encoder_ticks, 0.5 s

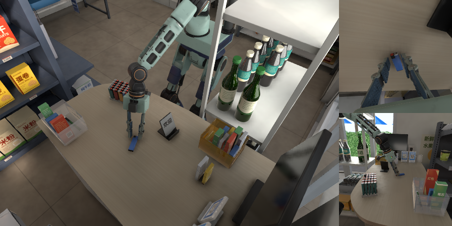R joints -32 58 -35 79 62 37 125, 717 166 34, 38 19 -91, -43 90 1, 34. Torso joints 381. Base. Camera 1054 640 866, -49 -40 -77, -64 77 0
1686,2712,1655,2944,2756,2467,3465,34,381,0,0,2048

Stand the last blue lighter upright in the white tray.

1690,2722,1664,2943,2762,2455,3453,14,381,0,0,2048
